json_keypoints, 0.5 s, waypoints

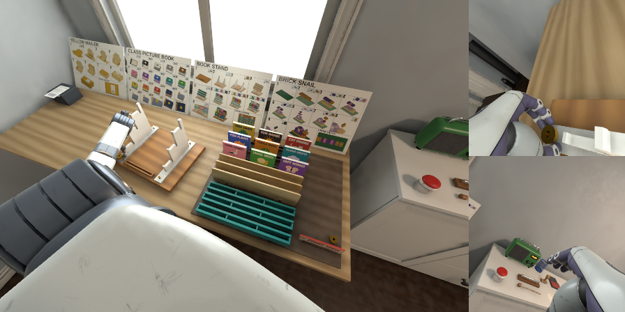R 502 -405 377, 53 0 -85, 85 0 53, 96, tips 15 -12 123, 21 106 124, 4 106 125, -13 107 122, -28 104 102. L 225 795 49, 0 0 -100, 73 -68 1, 26, tips 17 -25 124, 23 -66 125, 6 -67 125, -10 -40 58, -22 -40 53. Base. Head 37 52. Camera 110 44 750, 49 36 -79, 60 -80 0
{"right": {"points": [438.1, -404.7, 479.2, 452.4, -405.2, 346.7, 550.8, -405.0, 408.1], "thumb": [15.0, -12.1, 123.0], "index": [21.1, 105.7, 124.2], "middle": [4.0, 106.4, 125.3], "ring": [-12.5, 106.8, 121.6], "little": [-28.1, 104.4, 102.2]}, "left": {"points": [224.7, 795.2, 169.5, 242.2, 779.0, 49.6, 208.1, 810.6, 49.4], "thumb": [17.4, -25.4, 124.3], "index": [23.5, -66.2, 124.7], "middle": [6.3, -67.4, 124.6], "ring": [-9.6, -40.4, 58.2], "little": [-21.6, -40.3, 53.0]}, "base": [0.0, 0.0, 0.000], "head": [0.638, 0.914]}

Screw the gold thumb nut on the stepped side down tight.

{"right": {"points": [436.4, -403.9, 478.1, 452.6, -405.2, 345.8, 550.1, -404.5, 408.6], "thumb": [14.9, -12.0, 123.1], "index": [21.1, 105.6, 124.2], "middle": [3.9, 106.3, 125.3], "ring": [-12.6, 106.7, 121.6]}, "left": {"points": [225.3, 794.6, 170.3, 229.3, 782.2, 50.3, 220.7, 806.2, 50.2], "thumb": [16.6, -41.9, 120.1], "index": [22.5, -60.0, 123.3], "middle": [6.3, -60.5, 123.1], "ring": [-9.6, -40.5, 61.8], "little": [-21.1, -40.0, 56.2]}, "base": [0.0, 0.2, 0.000]}
